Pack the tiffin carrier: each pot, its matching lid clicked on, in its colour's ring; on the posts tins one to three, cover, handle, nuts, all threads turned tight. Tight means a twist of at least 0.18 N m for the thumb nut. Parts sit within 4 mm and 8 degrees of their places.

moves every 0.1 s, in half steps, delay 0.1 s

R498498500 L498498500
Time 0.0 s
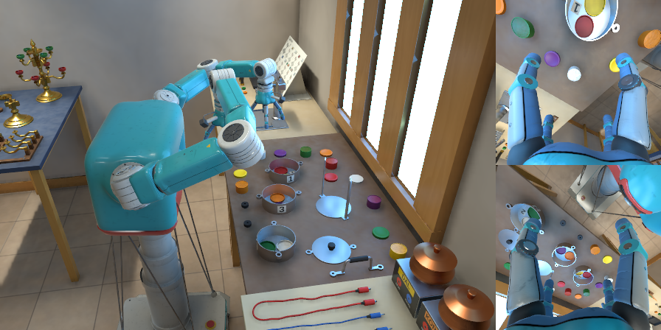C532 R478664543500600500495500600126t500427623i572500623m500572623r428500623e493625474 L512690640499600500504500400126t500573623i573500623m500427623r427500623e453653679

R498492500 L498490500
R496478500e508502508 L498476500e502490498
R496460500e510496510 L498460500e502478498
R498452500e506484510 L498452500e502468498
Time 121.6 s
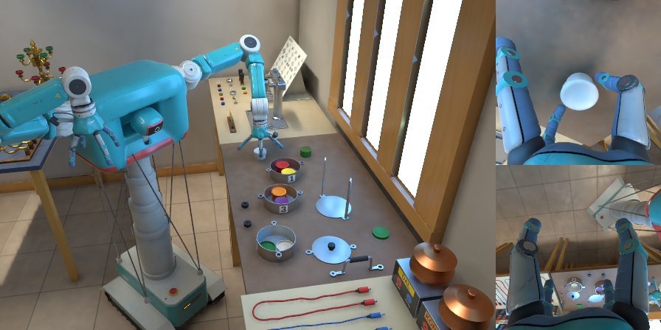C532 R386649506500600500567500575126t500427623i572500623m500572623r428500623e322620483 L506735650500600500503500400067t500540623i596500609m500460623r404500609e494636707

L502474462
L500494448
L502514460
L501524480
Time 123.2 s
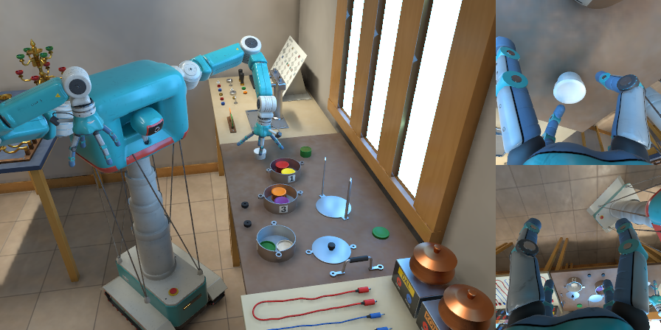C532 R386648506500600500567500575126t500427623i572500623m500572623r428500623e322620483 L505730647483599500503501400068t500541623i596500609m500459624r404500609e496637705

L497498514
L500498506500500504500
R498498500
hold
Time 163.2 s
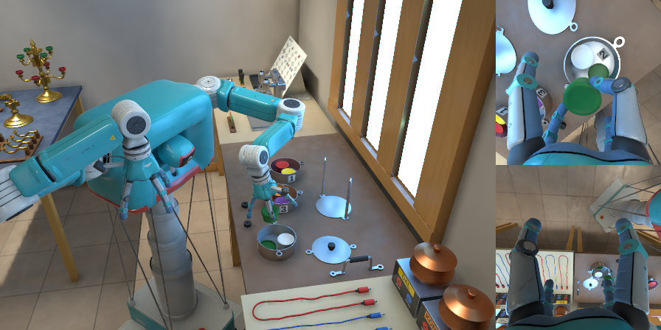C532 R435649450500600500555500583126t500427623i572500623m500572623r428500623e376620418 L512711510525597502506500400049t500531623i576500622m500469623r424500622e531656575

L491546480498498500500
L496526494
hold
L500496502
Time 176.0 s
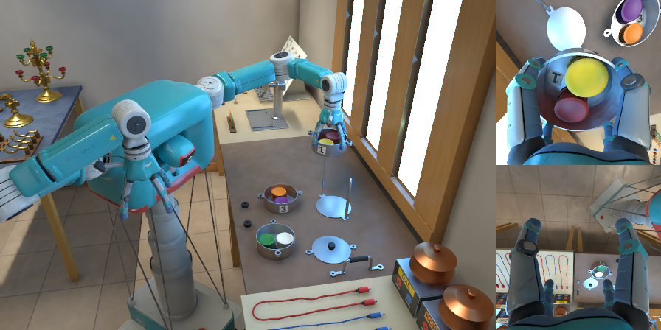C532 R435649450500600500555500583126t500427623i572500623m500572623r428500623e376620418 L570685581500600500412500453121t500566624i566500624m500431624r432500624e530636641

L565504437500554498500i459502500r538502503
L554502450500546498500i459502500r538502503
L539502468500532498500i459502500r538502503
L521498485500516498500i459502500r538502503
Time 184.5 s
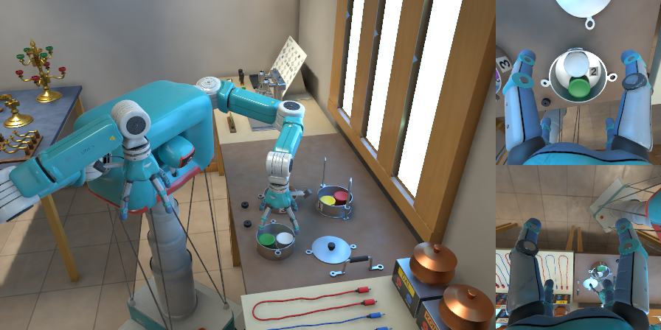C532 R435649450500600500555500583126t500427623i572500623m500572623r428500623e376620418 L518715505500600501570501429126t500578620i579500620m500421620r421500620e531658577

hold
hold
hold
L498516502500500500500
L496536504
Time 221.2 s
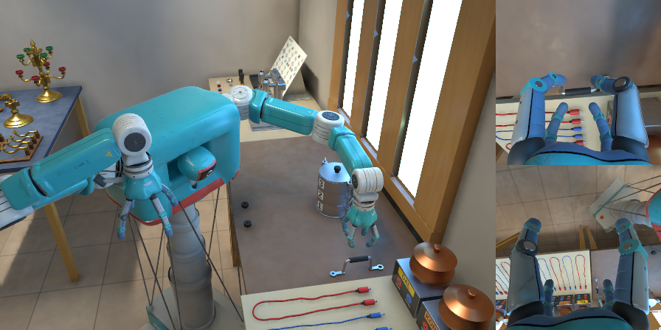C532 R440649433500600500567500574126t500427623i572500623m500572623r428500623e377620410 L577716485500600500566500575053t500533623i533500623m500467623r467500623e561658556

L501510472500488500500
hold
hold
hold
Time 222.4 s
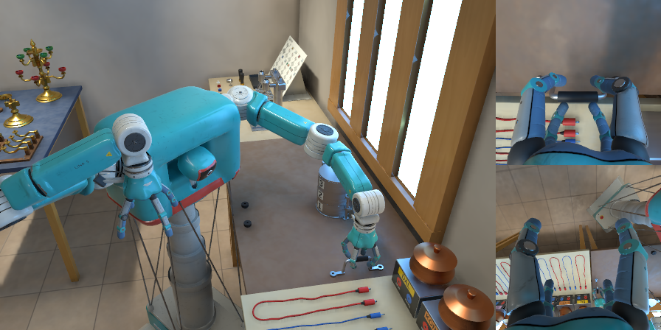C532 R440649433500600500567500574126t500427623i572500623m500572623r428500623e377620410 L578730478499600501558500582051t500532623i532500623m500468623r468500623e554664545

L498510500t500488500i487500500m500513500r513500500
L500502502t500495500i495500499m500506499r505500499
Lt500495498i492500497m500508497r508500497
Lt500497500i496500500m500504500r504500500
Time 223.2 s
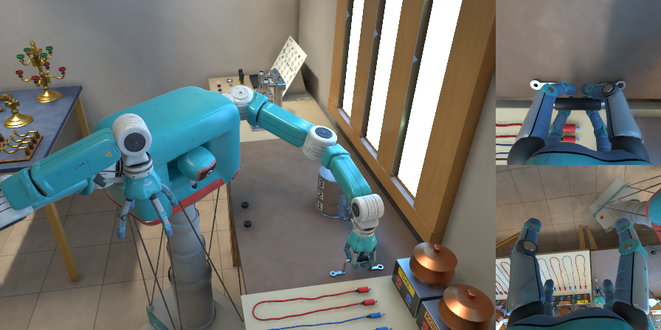C532 R440649433500600500567500574126t500427623i572500623m500572623r428500623e377620410 L578734478500600501558500582016t500515622i514500622m500486622r486500622e553666545

Lt500496499i493500498m500506498r507500498
Lt500500501i501500501m500500502r500500501
L498494502t500501501i501500501m500499501r500500501
L498488502t500501502i504500503m500497503r496500503
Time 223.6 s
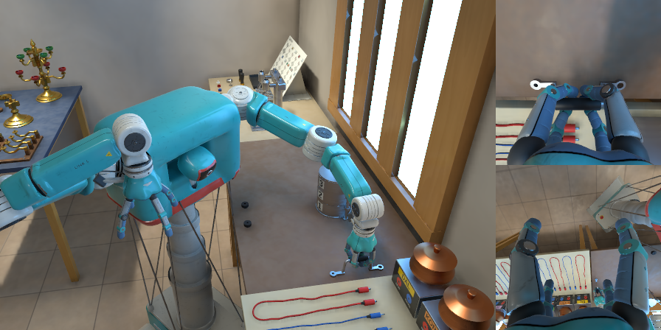C532 R440649433500600500567500574126t500427623i572500623m500572623r428500623e377620410 L578734478500600501558500582011t500513622i510500621m500489622r490500622e553666545

L500478502t500498499i498500499m500502499r503500499
L502472502498508500500t500500501i501500501m500499501r499500501
L504464506498518500500i501500500r499500500
L509448518500534500500i502500501r498500501
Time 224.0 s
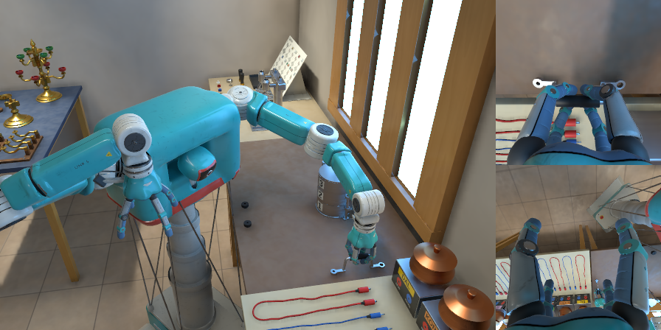C532 R440649433500600500567500574126t500427623i572500623m500572623r428500623e377620410 L578730478500600500561500579013t500513623i512500623m500487623r488500623e555665546

L517432529500550498500r498500500
L522420539500562498500r499500500
L524416543500566500500t500499499
L526416543500568502500
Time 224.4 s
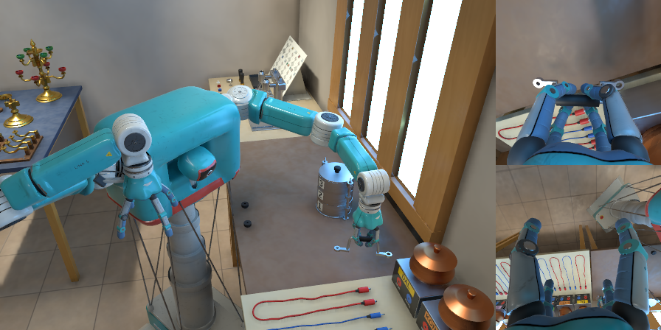C532 R440649433500600500567500574126t500427623i572500623m500572623r428500623e377620410 L582718484501600500584499555014t500514624i513500623m500487623r486500623e560658553

L528418545502568500500
L528416545500568500500
L528416545500568500500
L526418545500566500500
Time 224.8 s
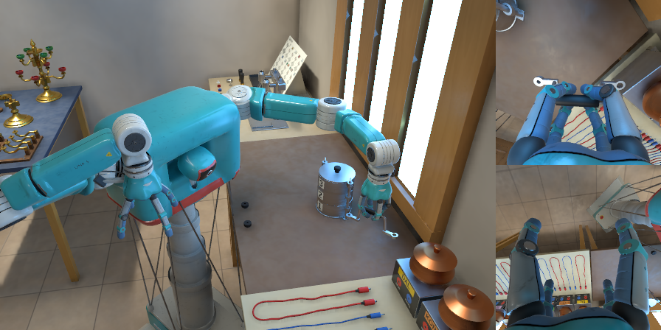C532 R440649433500600500567500574126t500427623i572500623m500572623r428500623e377620410 L589697495500600500600500500014t500513623i513500623m500486623r486500623e564648562

L526424543502562500500
L520436535500552500500
L515454527500538500500
L507474514500520500500
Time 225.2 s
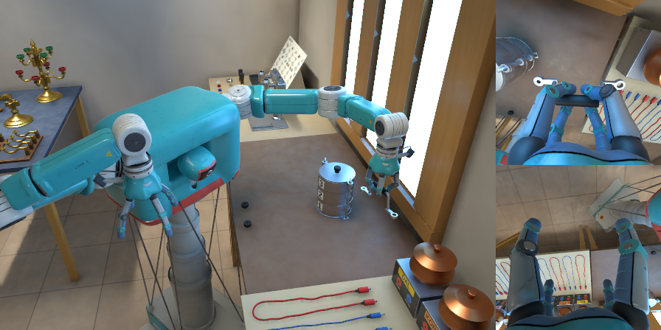C532 R440649433500600500567500574126t500427623i572500623m500572623r428500623e377620410 L594683503500600500591500459014t500513623i513500623m500486623r486500623e565640569

hold
hold
hold
hold
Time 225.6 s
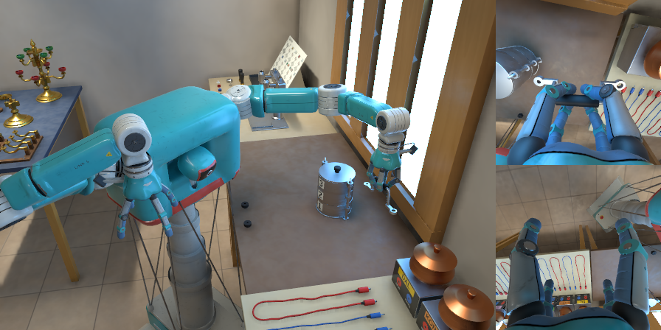C532 R440649433500600500567500574126t500427623i572500623m500572623r428500623e377620410 L595681504500600500589500454014t500513623i513500623m500486623r486500623e566639570

hold
hold
B498500501
B496500502
B495500503
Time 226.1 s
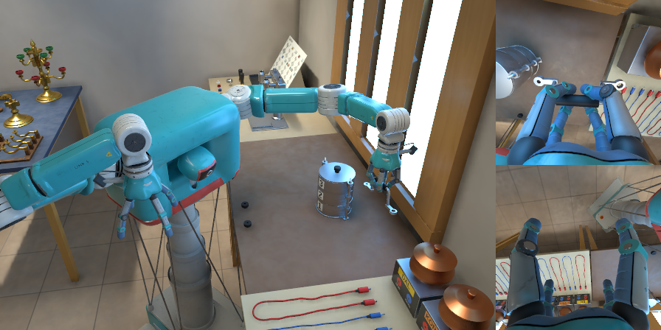C532 R440649433500600500567500574126t500427623i572500623m500572623r428500623e376620411 L595681504500600500589500454014t500513623i513500623m500486623r486500623e565639570

B494500505
B493500506
B492500506
Lm500501499 B491500506
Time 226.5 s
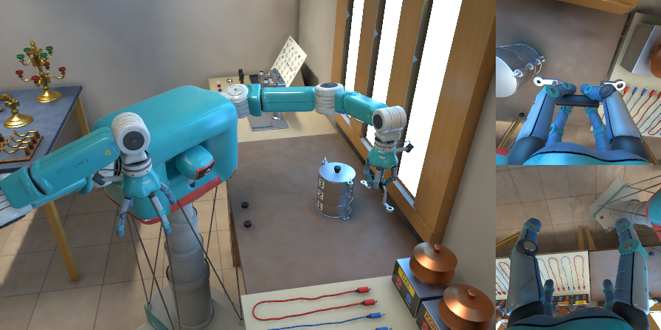C532 R439649435499600500567500575126t500427623i572500623m500572623r428500623e375620412 L593681507500600500589500455014t500513623i513500623m500486623r486500623e563639573

B490501506
B490501507
B490501507
B490501507
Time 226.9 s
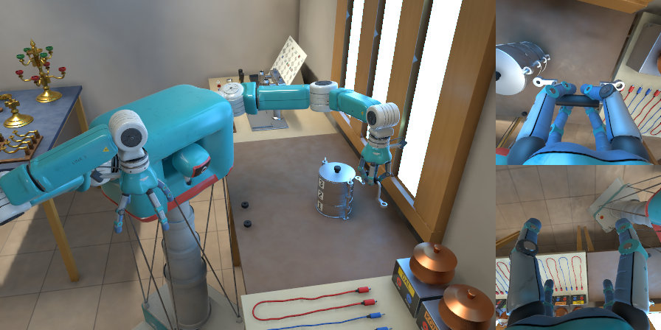C532 R437649438500600500565500576126t500427623i572500623m500572623r428500623e374620414 L590681513500600500590500456013t500513623i513500623m500487623r486500623e559639577

B490501507
B490502507
B491502507
Lm500500501 B492502507
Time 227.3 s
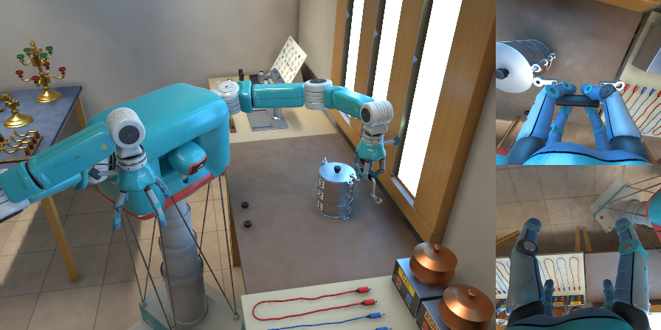C532 R435649441500600500564500576126t500427623i572500623m500572623r428500623e372620416 L587681517500600500591500458013t500513623i513500623m500487623r486500623e555639582

B493502507
B494502507
B495503506
B496503505
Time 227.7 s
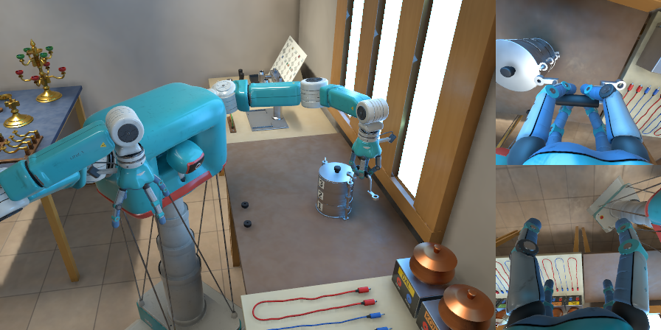C532 R434649442500600500563500577126t500427623i572500623m500572623r428500623e371620417 L585681521500600500591500459014t500513623i513500623m500486624r486500623e552639585

Lm500500499
B497503504
B488503507
B473503515
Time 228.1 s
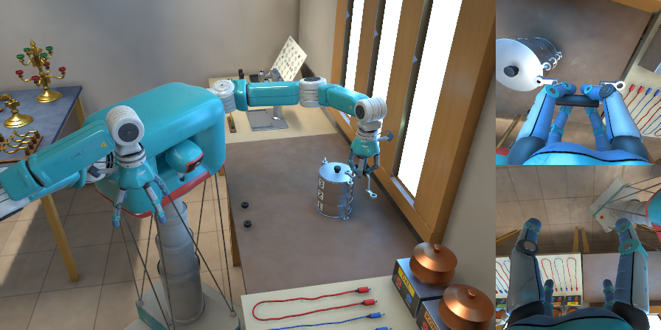C532 R434649443499600500563500578126t500427623i572500623m500572623r428500623e371620417 L584682523500600500591500459014t500513623i513500623m500486623r486500623e551639587

B460501532
L494492510 B454499543
R500496504 B455500545
R504500498 L502500500 B462500541
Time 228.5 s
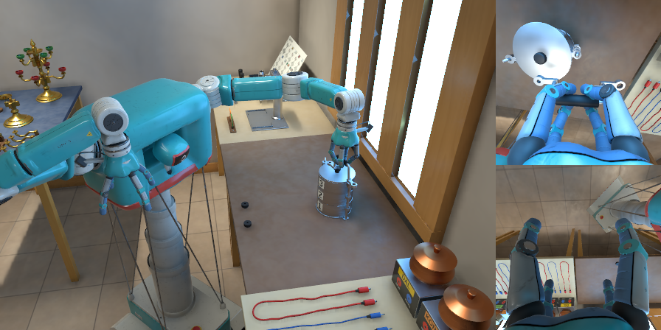C532 R422648455500600500561500580126t500427623i572500623m500572623r428500623e362620426 L570681540500600500593500462014t500513623i513500623m500486623r486500623e538639600

B476501536
hold
L506502498
R502500496 L502500494
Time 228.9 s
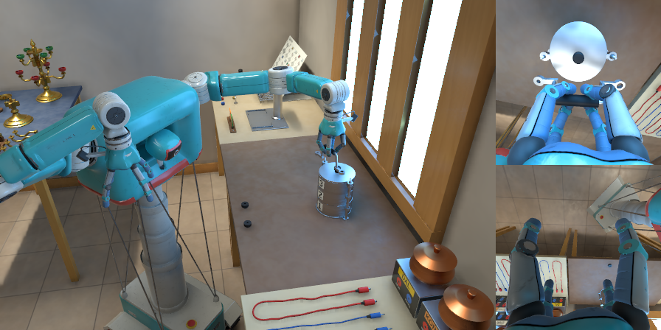C532 R423648461500600500555500583126t500427623i572500623m500572623r428500623e363620429 L565681555500600500595500468014t500513623i514500623m500486623r486500623e527639615

hold
hold
hold
hold
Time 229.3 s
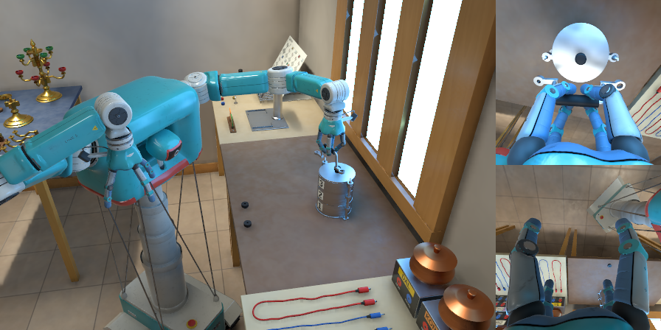C532 R423648461500600500555500584126t500427623i572500623m500572623r428500623e364620429 L564681555500600500595500468014t500513623i514500623m500486623r486500623e526639616

L500498498
R496496502
hold
B500500500
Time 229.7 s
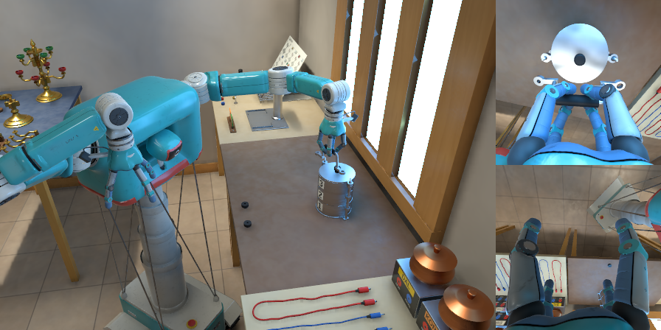C532 R423649461500600500555500584126t500427623i572500623m500572623r428500623e364620429 L565681555500600500595500469014t500513623i514500623m500486623r486500623e526639615

L504498502
L521504513500498500500
R498498502 L535510520500496500500
L535516518500494500500
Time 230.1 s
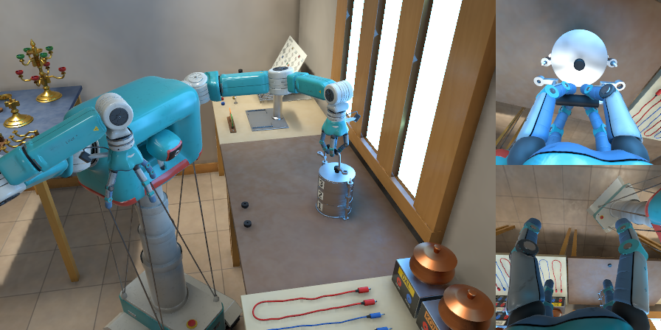C532 R423649461500600500555500584126t500427623i572500623m500572623r428500623e364620429 L568682557500600500595500470014t500513623i514500623m500486623r486500623e526639615

L525520513
L512518507
L502512502
L498510502
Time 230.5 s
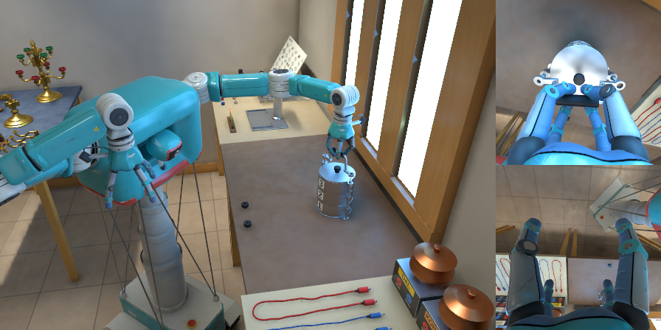C532 R423649461500600500555500584126t500427623i572500623m500572623r428500623e364620429 L573687559500600500596500472014t500513623i514500623m500486623r486500623e526641614

L498510502
L500510502
L500508500
L498504500
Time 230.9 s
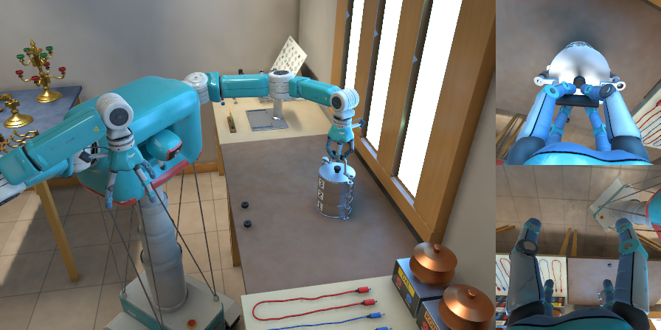C532 R423649461500600500555500584126t500427623i572500623m500572623r428500623e364620429 L573689559500600500596500472014t500513623i514500623m500486623r486500623e526642614

hold
hold
hold
hold
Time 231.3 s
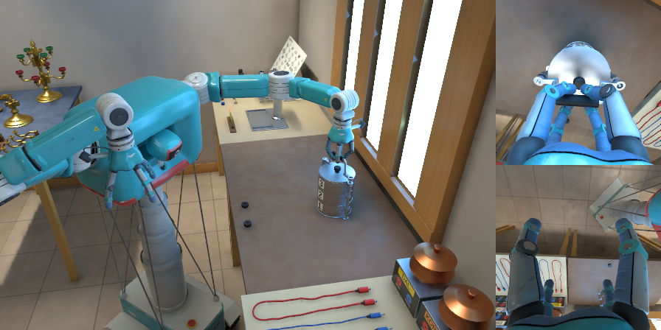C532 R423649461500600500555500584126t500427623i572500623m500572623r428500623e364620429 L573690559500600500596500472014t500513623i514500623m500486623r486500623e526643614

hold
hold
hold
L498502502
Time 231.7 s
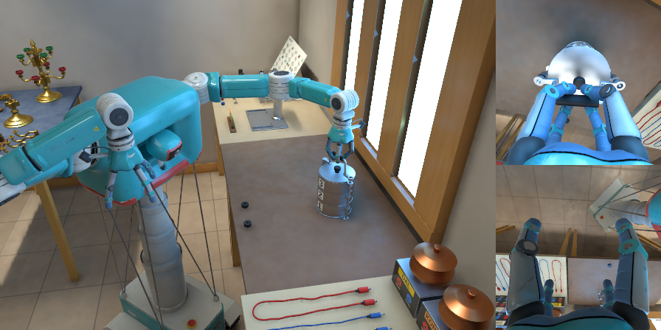C532 R423649461500600500555500584126t500427623i572500623m500572623r428500623e364620429 L573690559500600500596500472014t500513623i514500623m500486623r486500623e526643614

L498508502
L498510500
L498510500t500505500i505500500m500496500r496500500
Lt500513500i513500500m500487500r487500500
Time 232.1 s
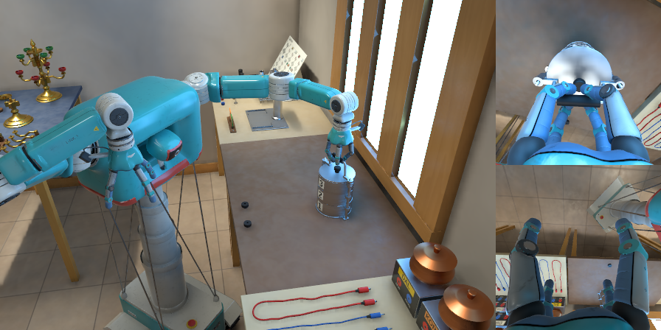C532 R423649461500600500555500584126t500427623i572500623m500572623r428500623e364620429 L573693559500600500596500472014t500514623i514500623m500486623r486500623e526644614

Lt500516500i516500500m500484500r484500500
hold
Lr493500500
hold
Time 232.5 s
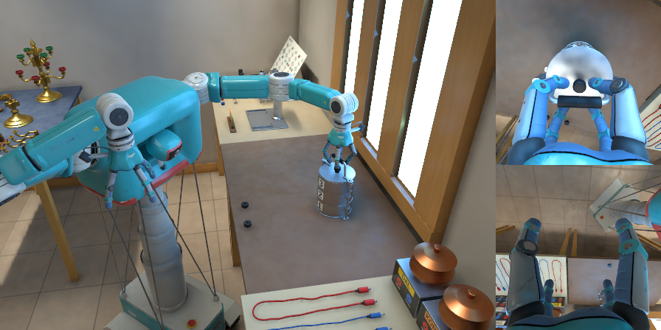C532 R423649461500600500555500584126t500427623i572500623m500572623r428500623e364620429 L573693559500600500596500472044t500529623i528500623m500472623r472500623e526644614

hold
hold
hold
hold
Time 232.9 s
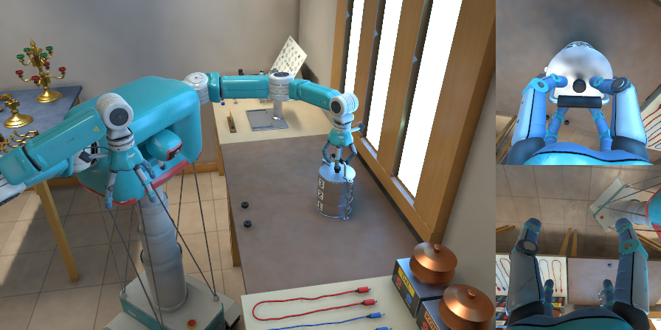C532 R423649461500600500555500584126t500427623i572500623m500572623r428500623e364620429 L573693559500600500596500472047t500530623i530500623m500470623r470500623e526644614

hold
hold
hold
hold
L498472502
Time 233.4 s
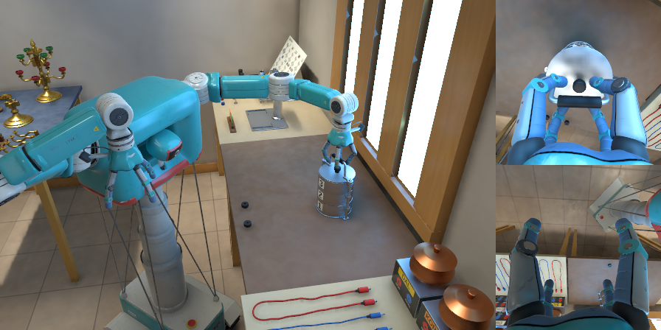C532 R423649461500600500555500584126t500427623i572500623m500572623r428500623e364620429 L573693559500600500596500472047t500530623i530500623m500470623r470500623e526644614

L498448502t500498500i498500500m500502500r502500500
L492434502t500497499i494500498m500505499r506500498
L480438501t500498500i498500500m500502500r502500500
L450468502t500498500i496500499m500504499r504500499
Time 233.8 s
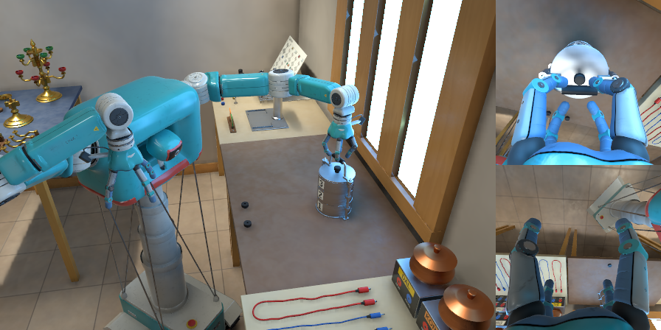C532 R423649461500600500555500584126t500427623i572500623m500572623r428500623e364620429 L572685559500600500596500471044t500529623i528500623m500471623r472500623e526640614

L420502504t500501501i501500501m500499501r499500501
L406530506500502500500t500500501
L406544504
L410552502i501500500r499500500
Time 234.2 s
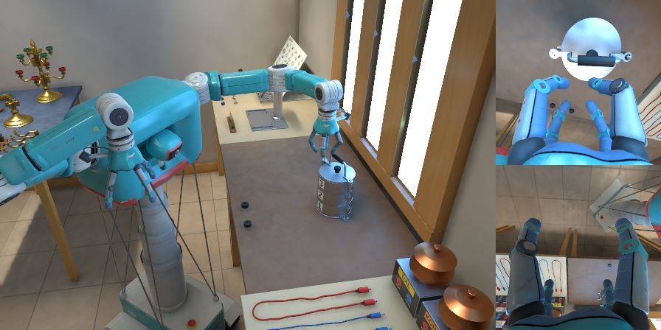C532 R423649461500600500555500584126t500427623i572500623m500572623r428500623e364620429 L558684559501600500596499471042t500528623i527500623m500472623r473500623e526640624

L412556504r499500500
L414556504
L414558502
L416556502500502500500
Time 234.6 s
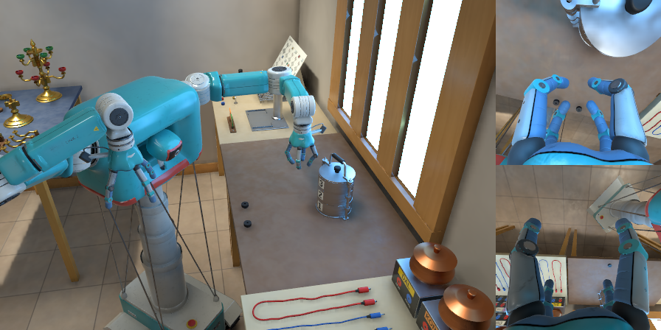C532 R423649461500600500555500584126t500427623i572500623m500572623r428500623e364620429 L538696560500600500596500471042t500528624i528500623m500472623r472500623e525645631

L416556502
L414556502
L414558504
L416558504
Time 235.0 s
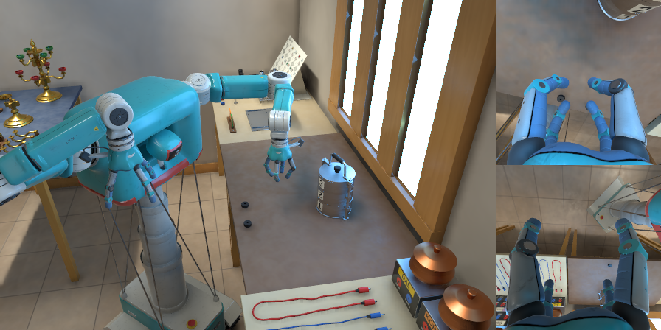C532 R423649461500600500555500584126t500427623i572500623m500572623r428500623e364620429 L522707560501600500595499470042t500528624i528500623m500472623r472500623e525652633

L414558502
L416556502500502500500
L420552502
L434542503
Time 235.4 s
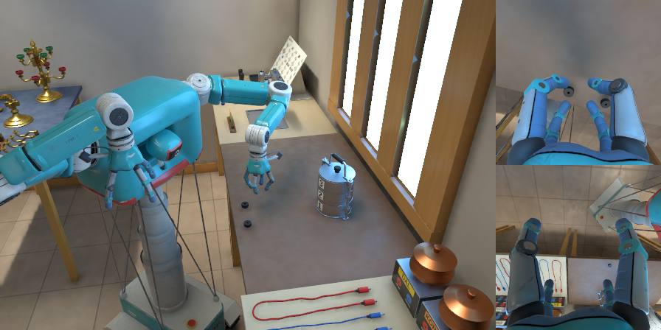C532 R423649461500600500555500584126t500427623i572500623m500572623r428500623e364620429 L501722561500600500595499469042t500528624i528500623m500472623r472500623e524662629

L452530502
L474516501
hold
hold
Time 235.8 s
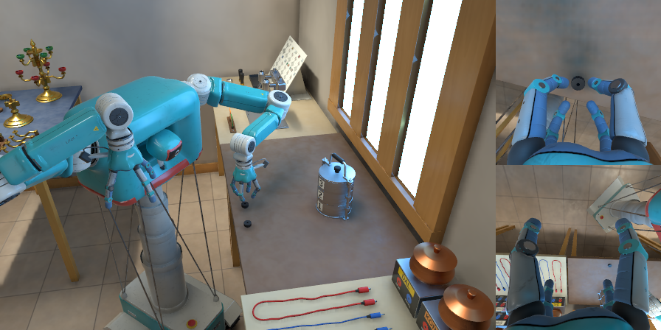C532 R423649461500600500555500584126t500427623i572500623m500572623r428500623e364620429 L490729561500600500595499469042t500528624i528500623m500472623r472500623e523669625

hold
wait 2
L502498500
hold
hold
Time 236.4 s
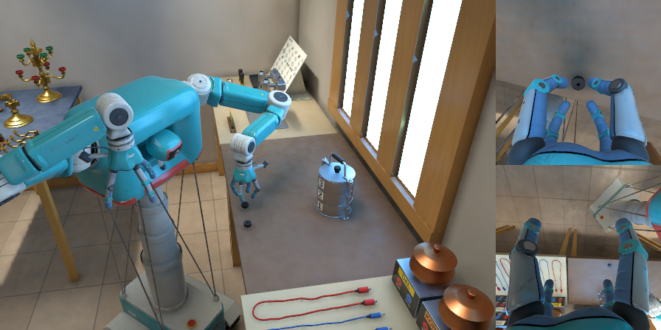C532 R423649461500600500555500584126t500427623i572500623m500572623r428500623e364620429 L490729561500600500595500469042t500528624i528500623m500472623r472500623e523669625

hold
L496516500
L494534500
L494538500
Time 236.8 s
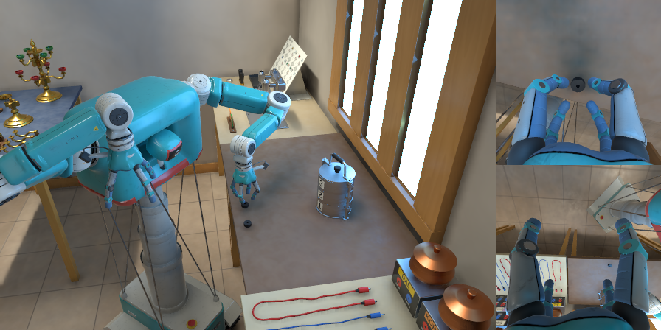C532 R423649461500600500555500584126t500427623i572500623m500572623r428500623e364620429 L490732561500600500595500469042t500528624i528500623m500472623r472500623e523670625

L498532500t500495500i496500500m500505500r504500500
L498526500t500487500i488500500m500513500r512500500
L498520500t500487500i488500500m500513500r512500500e498506498
Lt500493500i489500500r511500500
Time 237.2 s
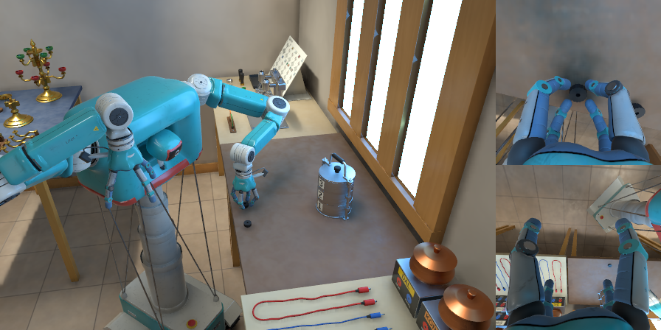C532 R423649461500600500555500584126t500427623i572500623m500572623r428500623e364620429 L490739560500600500595500469028t500520624i522500623m500478624r478500624e521674625

L500500500t500498499m500502499
Lt500495498i495500498m500507497r505500498
Lt500490496i489500494m500513494r511500494
Lt500486493i484500490m500519490r517500490
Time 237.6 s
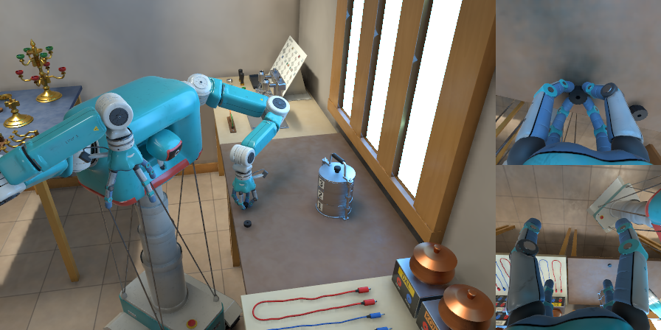C532 R423649461500600500555500584126t500427623i572500623m500572623r428500623e364620429 L490740560500600500595500469022t500517624i518500624m500481624r482500624e521674625

Li483500490m500520490r517500490
Li484500491m500519490
Li484500492
hold
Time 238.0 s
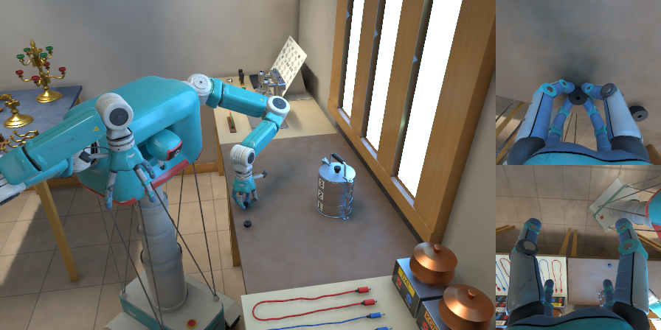C532 R423649461500600500555500584126t500427623i572500623m500572623r428500623e364620429 L490740560500600500595500469020t500515623i517500623m500482623r483500623e521674625

hold
L500480502
L506460502500498500500
L528446505500494500500
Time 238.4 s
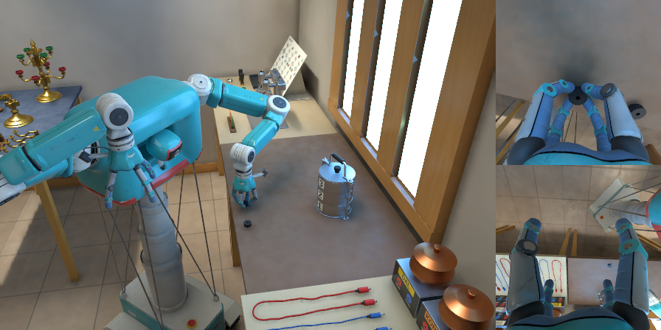C532 R423649461500600500555500584126t500427623i572500623m500572623r428500623e364620429 L490738561500600500595500469020t500515623i517500623m500482623r483500623e521674625

L552440510500490500500
L569436515500488500500
L579436516500486500500
L583436518500486500500
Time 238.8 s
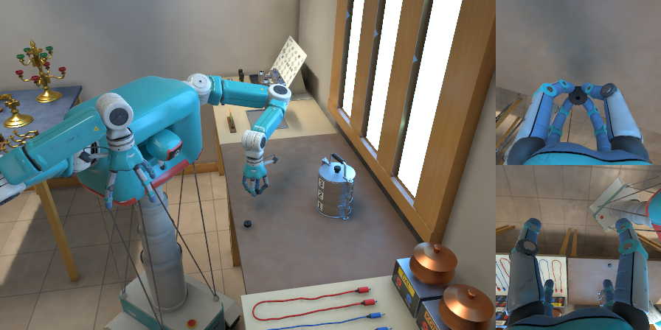C532 R423649461500600500555500584126t500427623i572500623m500572623r428500623e364620429 L502725563500600500597500477020t500515623i517500623m500482623r483500623e523664631

L585438518500486500500
L585440518500486500500
L585440518500486500500
L585440518500486500500
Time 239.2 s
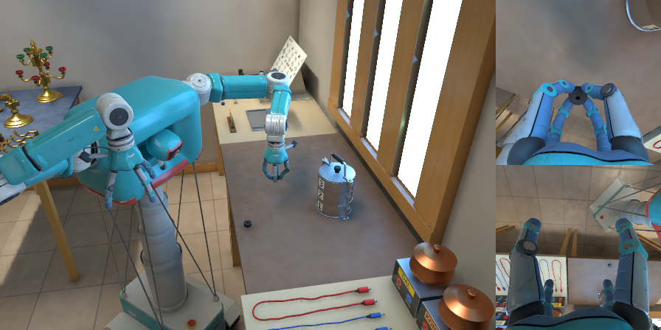C532 R423649461500600500555500584126t500427623i572500623m500572623r428500623e364620429 L519714566500600500599500486020t500515623i517500623m500482623r483500623e523654639

L585440516500486500500
L585442518500486498500
L585440518500486498500
L585440518500488500500
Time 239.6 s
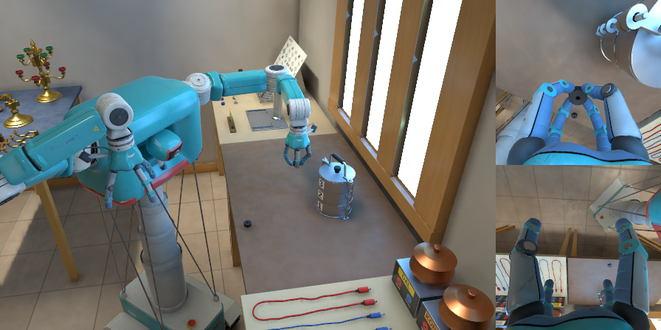C532 R423649461500600500555500584126t500427623i572500623m500572623r428500623e364620429 L538701570500600500600500497020t500515623i517500623m500482623r483500623e523647641

L579444516500488500500
L563454513500490500500
L546466510500492498500
L526480507
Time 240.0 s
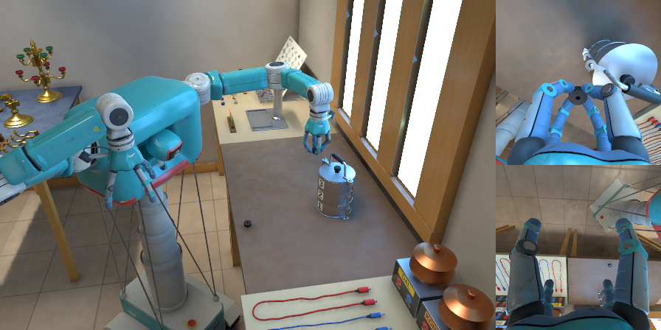C532 R423649461500600500555500584126t500427623i572500623m500572623r428500623e364620429 L555690573500600500600500506020t500515623i517500623m500482623r483500623e524642638

hold
hold
hold
hold
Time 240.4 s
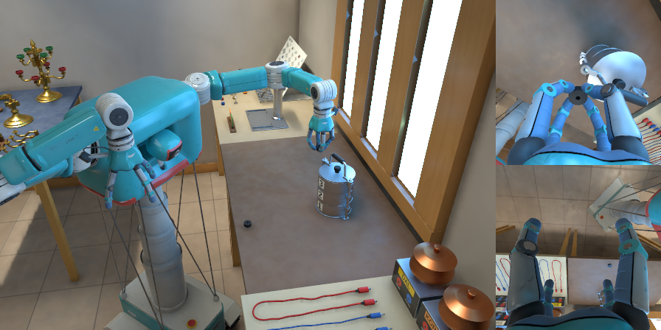C532 R423649461500600500555500584126t500427623i572500623m500572623r428500623e364620429 L559688574501600500600499508020t500515623i517500623m500482623r483500623e524642638

hold
hold
L498498502
hold
